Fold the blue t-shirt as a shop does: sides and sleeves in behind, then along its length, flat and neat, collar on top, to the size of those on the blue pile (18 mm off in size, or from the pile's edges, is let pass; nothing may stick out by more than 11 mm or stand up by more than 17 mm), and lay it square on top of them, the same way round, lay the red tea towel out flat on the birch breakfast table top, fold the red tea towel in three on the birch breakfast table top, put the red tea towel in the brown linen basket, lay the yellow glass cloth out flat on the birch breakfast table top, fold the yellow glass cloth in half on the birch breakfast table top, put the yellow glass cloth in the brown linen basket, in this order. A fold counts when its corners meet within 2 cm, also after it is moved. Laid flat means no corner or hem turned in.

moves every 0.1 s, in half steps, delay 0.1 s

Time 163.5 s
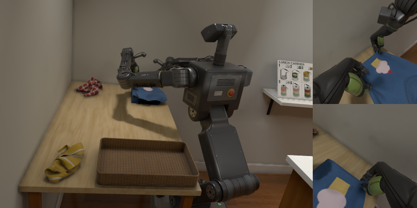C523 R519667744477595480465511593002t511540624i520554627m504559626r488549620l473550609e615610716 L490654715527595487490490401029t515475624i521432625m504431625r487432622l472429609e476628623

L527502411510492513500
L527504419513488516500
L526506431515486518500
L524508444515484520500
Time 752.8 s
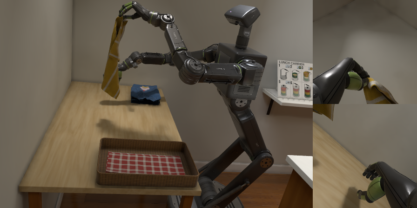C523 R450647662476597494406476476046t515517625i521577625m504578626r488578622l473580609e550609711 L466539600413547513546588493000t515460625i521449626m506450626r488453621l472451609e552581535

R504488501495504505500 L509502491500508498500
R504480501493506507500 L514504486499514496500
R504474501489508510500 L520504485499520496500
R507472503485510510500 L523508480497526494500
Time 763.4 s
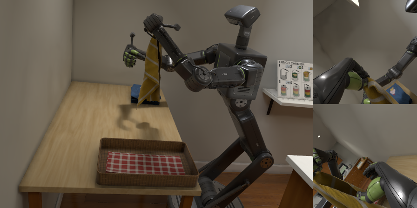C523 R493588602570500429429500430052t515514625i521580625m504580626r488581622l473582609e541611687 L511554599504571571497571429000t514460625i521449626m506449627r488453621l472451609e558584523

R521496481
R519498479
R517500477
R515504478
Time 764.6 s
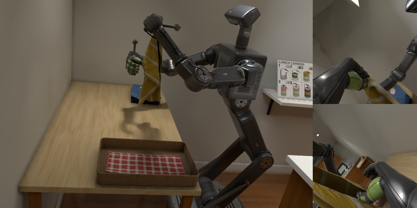C523 R497596594570500429429500430052t515514625i521580625m504580626r488581622l473582609e544617684 L511554599504571571497571429000t514460625i521449626m506449627r488453621l472451609e558584523

R500506502
hold
hold
hold
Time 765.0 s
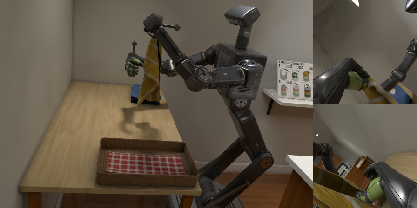C523 R497598594570500429429500430052t515514625i521580625m504580626r488581622l473582609e544618683 L511554599504571571497571429000t514460625i521449626m506449627r488453621l472451609e558584523

R502498500
hold
hold
hold
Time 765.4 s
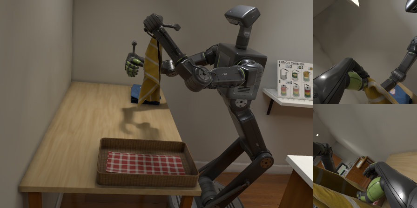C523 R497598594570500429429500430052t515514625i521580625m504580626r488581622l473582609e544618683 L511554599504571571497571429000t514460625i521449626m506449627r488453621l472451609e558584523

hold
hold
hold
hold
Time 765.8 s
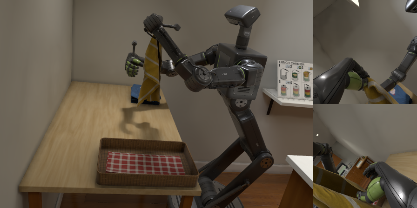C523 R497598594570500429429500430052t515514625i521580625m504580626r488581622l473582609e544618683 L511554599504571571497571429000t514460625i521449626m506449627r488453621l472451609e558584523

hold
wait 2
R505498503t500506500i500495500m500495500r500495500l500494500
hold
R505498503i500495500m500495500r500495500l500494500
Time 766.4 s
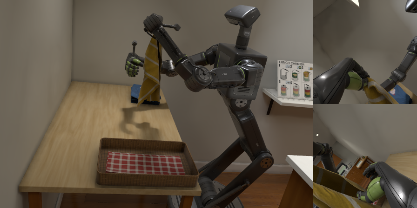C523 R497598594570500429429500430047t515516625i521578625m504578626r488578622l473579609e544618683 L511554599504571571497571430000t514460625i521449626m506449627r488453621l472451609e558584523

R507498505t500505500i500495500m500495500r500494500l500494500
R507498505t500504500i500495500m500495500r500494500l500494500
R507498505t500504500i500495500m500495500r500494500l500495500
R507498505t500505500i500495500m500494500r500494500l500495500
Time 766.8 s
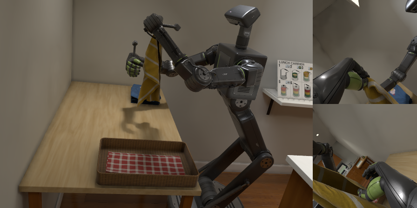C523 R497598595570500429429500430035t515522625i521572625m504572626r488571622l473572609e544619684 L511554599504571571497571429000t514460625i521449626m506449627r488453621l472451609e558584523

R507498505t500505500i500495500m500495500r500494500l500495500
R505498505t500505500i500495500m500494500r500494500l500495500
R505500505t500506500i500495500m500494500r500494500l500495500
R507500505t500506500i500495500m500494500r500494500l500495500
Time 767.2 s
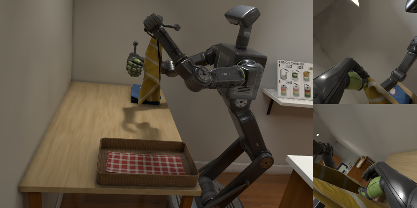C523 R498598596570500429429500430025t515527625i521566625m504566626r488565622l472567609e545619685 L511554599504571571497571429000t514460625i521449626m506449627r488453621l472451609e558584523

R507498505t500505500i500495500m500494500r500494500l500496500
R507498505t500506500i500495500m500494500r500494500l500496500
R507498505t500506500i500495500m500494500r500494499l500495500
R507498505t499506500i500495500m500494500r500494499
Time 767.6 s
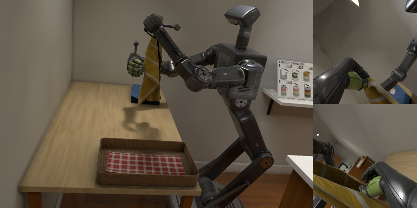C523 R499599597570500429429500430010t516534625i521560625m504558626r488557622l472561609e545620687 L511554599504571571497571430000t514460625i521449626m506449627r488453621l472451609e558584523

R507498505t499506500i500495500m500494500r500495500l500495500
Rt500506500i500495500m500494500r500495500l500495500
R505498503t500507500i500495500m500494500r500495500l500495500
R505498503t500507499i500494499m500494499r500496500l500495500
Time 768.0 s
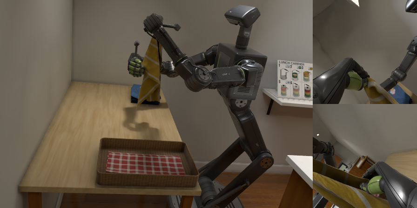C523 R500599597570500429429500430000t515539626i521555626m504552626r488550622l472555609e546620687 L511554599504571571497571429000t514460625i521449626m506449627r488453621l472451609e558584523

Rt500506499i500492499l500495500
Rt501506498i500495499m500496498
Rt502518493i499490496m501493496
Rt503530487i498485493m501490494l501499500
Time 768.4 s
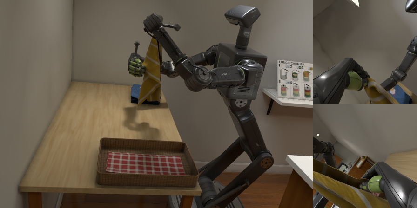C523 R500599598570500429429500430000t515538626i522554627m504551627r488547622l472550609e546621688 L511554599504571571497571429000t514460625i521449626m506449627r488453621l472451609e558584523

Rt504538482i498481491m501488494
hold
hold
hold
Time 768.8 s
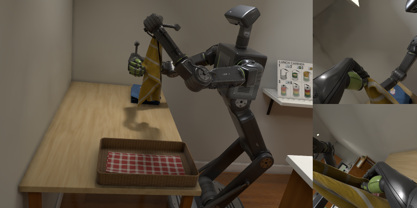C523 R500599597570500429429500430000t511541625i518554626m501550627r488547622l473549609e546620688 L511554599504571571497571429000t514460625i521449626m506449627r488453621l472451609e558584523

hold
hold
hold
hold
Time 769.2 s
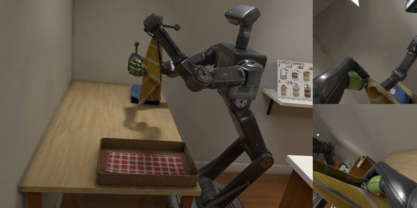C523 R500599597570500429429500430000t511541625i518554626m501550627r488547622l473549609e546620688 L511554599504571571497571429000t514460625i521449626m506449627r488453621l472451609e558584523

hold
hold
hold
hold
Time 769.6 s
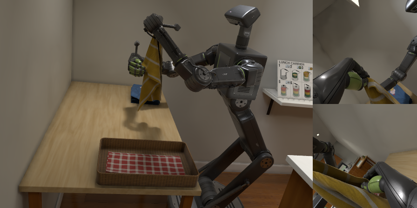C523 R500599597570500429429500430000t511541625i518554626m501550627r488547622l473549609e546620688 L511554599504571571497571429000t514460625i521449626m506449627r488453621l472451609e558584523

hold
hold
hold
hold
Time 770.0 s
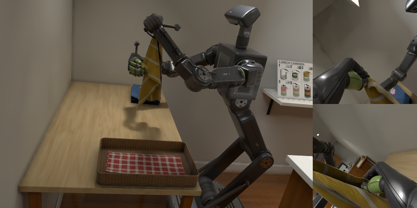C523 R500599597570500429429500430000t511541625i518554626m501550627r488547622l473549609e546620688 L511554599504571571497571429000t514460625i521449626m506449627r488453621l472451609e558584523

hold
hold
hold
hold
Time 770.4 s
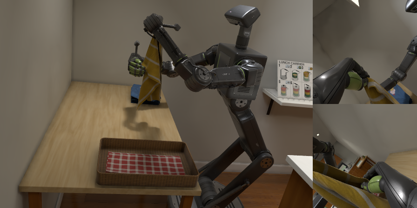C523 R500599597570500429429500430000t511541625i518554626m501550627r488547622l473549609e546620688 L511554599504571571497571429000t514460625i521449626m506449627r488453621l472451609e558584523

hold
R499494506503502504500 L502498500
R492488513505506507500e494482513 L502498498
R483482521508508511500e493474519 L501500496
R478476528509512517500 L499500496500498500500
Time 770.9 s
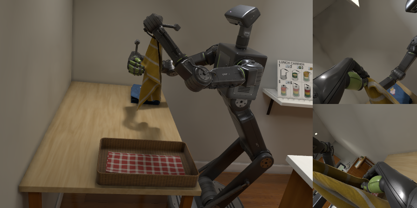C523 R498598599568504427427500432000t511541625i518554626m501550627r488547622l473549609e546619689 L511554598504571571496571430000t514460625i521449626m506449627r488453621l472451609e558584523

R474472532511516521500 L497502494
R473466536515516522500 L497502494500498500500
R477466534516518524500 L497502492500496500500
R480466531516518524500 L497500492
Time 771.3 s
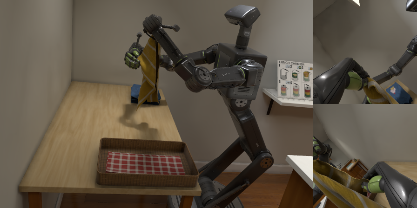C523 R492593606558521421420494440000t511541625i518554626m501550627r488547622l473549609e544613695 L509555597503571571498571430000t514460625i521449626m506449627r488453621l472451609e558584523

R488468530516518524500 L499500492500496500500
R492466527516518524500 L499500492
R494468525516518524500 L499500492500496502500
R496468525516518524500 L497500492500496502500
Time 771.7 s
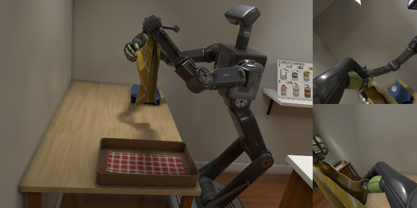C523 R488587611544537418415487449000t512541625i518554626m501550627r488547622l473549609e545606703 L508556596501571571500571429000t514460625i521449626m506449627r488453621l472451609e559585521

R498468525516518524500 L497500492500496500500
R497468523516518524500 L497500492502496500500
R499470520516518524500 L499500490502496500500
R499470520516518524500 L499500490502496500500
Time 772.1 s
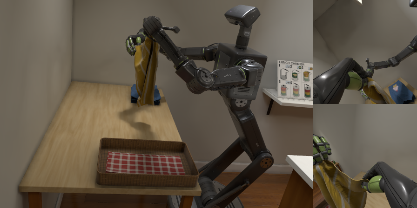C523 R486581617522555419412476460000t512541625i518554626m501550627r488547622l473549609e546600710 L507556594499570572502572430000t514460625i521449626m506449627r488453621l472451609e559585520

R501470518516518524500e508466525 L497498492502494500500
R500470516516518524500 L497500492502494502500
R502470514516518524500 L497500490502496502500
R503470510516518524500 L497500490502496500500
